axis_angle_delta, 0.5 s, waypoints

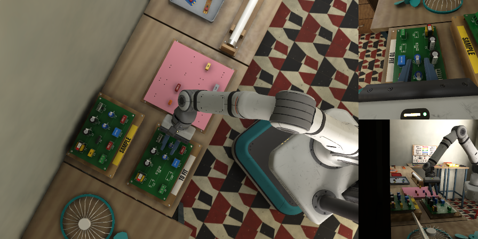R 416 476 69, -32 70 -64, 91 42 0, 26. Camera 373 453 1430, 7 -5 -100, -61 -79 0

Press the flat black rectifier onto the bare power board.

position: 7.0 -12.9 -1.5; rotation: -0.18 0.60 0.78 0.2; gripper: 2.2
